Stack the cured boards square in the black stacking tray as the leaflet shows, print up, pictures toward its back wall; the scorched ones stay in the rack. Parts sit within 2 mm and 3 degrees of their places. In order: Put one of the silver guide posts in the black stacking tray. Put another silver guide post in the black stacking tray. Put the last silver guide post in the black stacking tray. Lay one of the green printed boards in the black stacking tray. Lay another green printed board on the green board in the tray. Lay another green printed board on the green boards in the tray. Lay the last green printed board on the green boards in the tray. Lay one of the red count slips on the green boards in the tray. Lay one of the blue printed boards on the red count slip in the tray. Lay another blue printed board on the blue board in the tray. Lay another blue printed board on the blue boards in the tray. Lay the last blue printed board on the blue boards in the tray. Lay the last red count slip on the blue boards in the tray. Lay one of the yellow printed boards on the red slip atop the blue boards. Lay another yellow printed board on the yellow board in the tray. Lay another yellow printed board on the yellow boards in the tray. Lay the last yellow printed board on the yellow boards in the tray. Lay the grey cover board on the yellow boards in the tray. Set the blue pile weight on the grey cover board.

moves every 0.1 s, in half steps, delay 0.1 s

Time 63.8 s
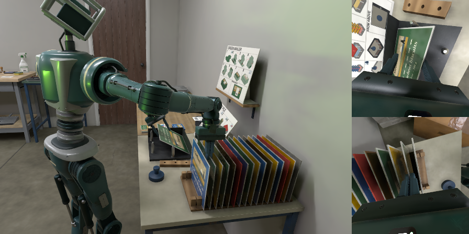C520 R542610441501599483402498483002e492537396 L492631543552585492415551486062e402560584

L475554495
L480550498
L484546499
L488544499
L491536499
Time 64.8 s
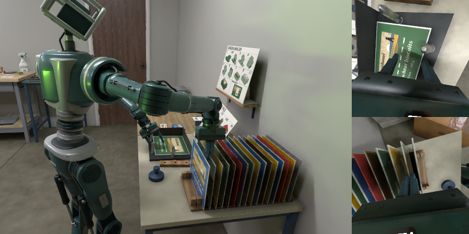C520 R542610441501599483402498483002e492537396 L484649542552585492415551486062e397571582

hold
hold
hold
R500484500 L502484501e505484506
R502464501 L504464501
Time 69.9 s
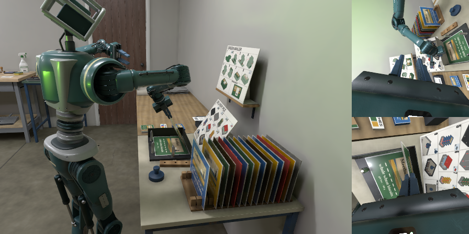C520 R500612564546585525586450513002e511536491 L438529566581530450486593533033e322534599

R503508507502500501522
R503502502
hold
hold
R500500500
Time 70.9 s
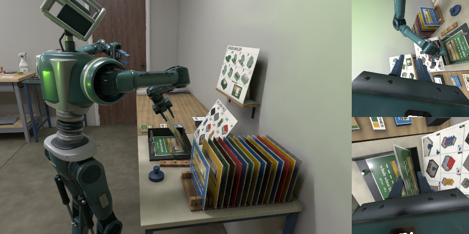C520 R499616565545585525586450513041e510538492 L438529566581530450486593533033e322534599

R458548490500500500515
R465550490
R470550491500500500504e484528520
R473554493e484526520
R473556493e482534519
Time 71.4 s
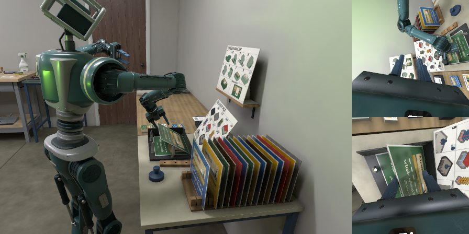C520 R489629563546585525586450513062e507546497 L438528566581530450486593533033e322534599

R477556494
R481552496
R485550497
R487544498
R491536499
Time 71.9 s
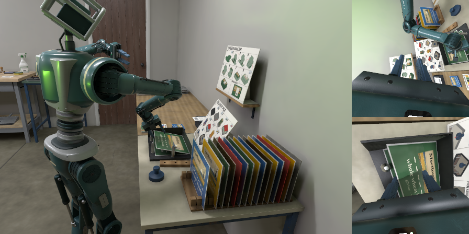C520 R484643562546585525586450513062e502555501 L438529566581530450486593533033e322534598

R494528498
R494516498
R491504499
R487500498
R485500497
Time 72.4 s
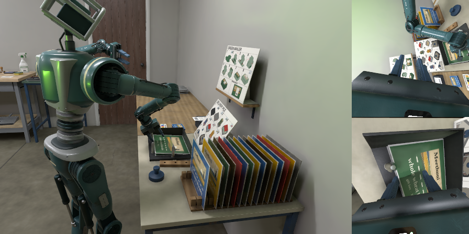C520 R482647562546585525586450513062e500559502 L438529566581530450486593533033e322534599

hold
hold
hold
R493500500
R488500499
hold
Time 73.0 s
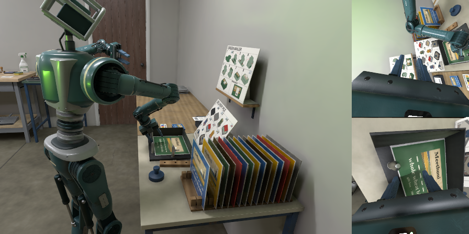C520 R480647561546585525586450513062e499560503 L438529566581530450486593533033e322534599

hold
hold
R503484499
R504464501
R509432501
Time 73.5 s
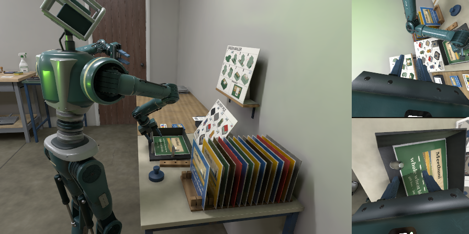C520 R479647561546585525586450513062e499560503 L438529566581530450486593533033e322534598

R516410499500500500460e524438490
R528406481498500503460
R538420459495500507460
R552440432494500508463
R562458411493500510500
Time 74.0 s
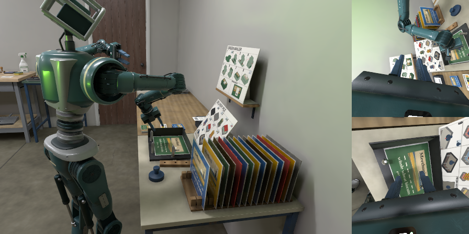C520 R484626557544587524587452514043e508545496 L438529566581530450486593533033e322534599

R566466402494502513500
R566466402493502514500e538462371 Le500500500
R566468402491500513500e525464369
R566466402491500513500
R567466400492502512500
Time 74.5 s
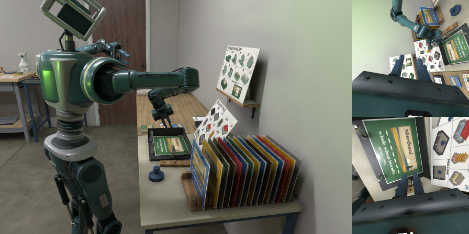C520 R501616533534592519592463516015e519535464 L438529566581530450486593533033e322534599

R566466402494502513500
R566466402493502514500
R566466402491500513500
R566466402492500512500
R566466402492500512500
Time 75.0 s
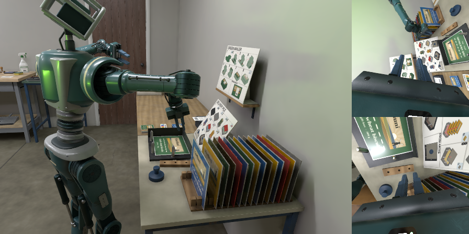C520 R518607507522597513595476517015e515534428 L438529566581530450486593533033e322534599

R567466400492502512500
R566466402491502513500
R566464402491500513500e460524448
R566464402492500512500e467524463
R566466402492500512500e475522473
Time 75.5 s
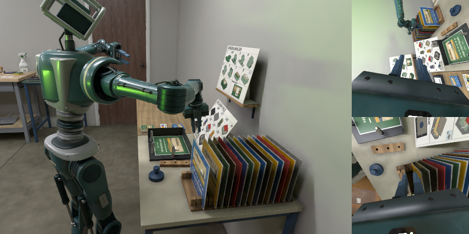C520 R534598481511599507598488518015e503540407 L438529566581530450486593533033e322534599

R566466402491500513500
R564472404491500513500
R558482413492502512500
R539516444
R520544475
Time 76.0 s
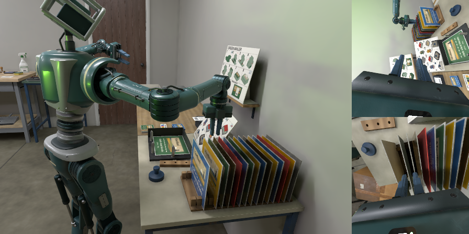C520 R550591456499600501598501518015e499543402 L438529566581530450486593533033e322534599

R506540492
R501516498
hold
hold
hold
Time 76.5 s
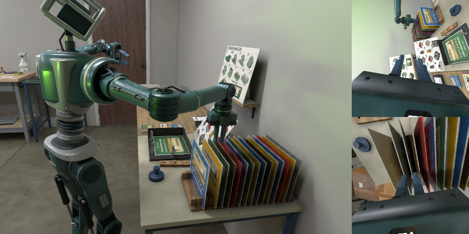C520 R553597453499600500598501517015e498543402 L438529566581530450486593533033e322534599

R503526502499500502500
R503552502
R503560499
R501548498
R500534500
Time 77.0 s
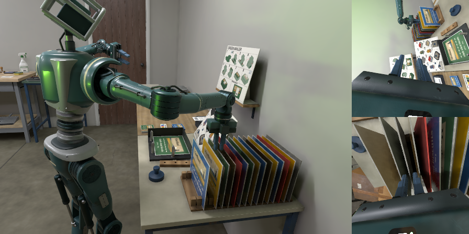C520 R553606453498600499598502517015e499543403 L438529566581530450486593533033e322534599

R499520502
R500510500
hold
R500500500
R500500500500500500485
